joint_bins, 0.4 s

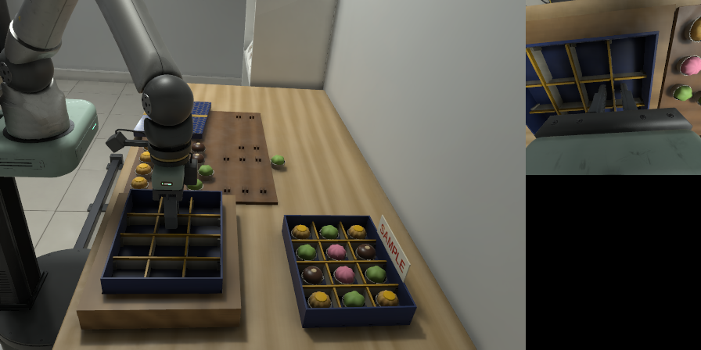R joints 36 36 -16 93 12 53 -56, 417 -409 54, 0 0 -100, 0 100 0, 26. Torso joints 447. Base. Camera 489 -1022 528, 12 84 -52, 99 -9 8

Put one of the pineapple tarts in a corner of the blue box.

127 124 127 126 126 134 129 59 128 128 128 128
